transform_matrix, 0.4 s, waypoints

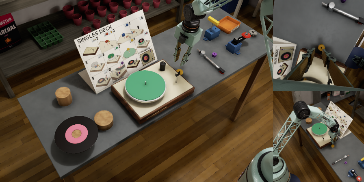R 796 -89 108, 8 4 -100, -97 -22 -9, 34. Camera 0 806 1207, 52 -38 -76, -58 -81 1
matrix: 0.222 -0.972 0.082 0.796 -0.975 -0.220 0.036 -0.089 -0.017 -0.088 -0.996 0.108; gripper: 0.034

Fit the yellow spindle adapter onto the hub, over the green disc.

matrix: 0.262 -0.965 0.001 0.788 -0.965 -0.262 -0.003 -0.096 0.003 0.000 -1.000 0.060; gripper: 0.060
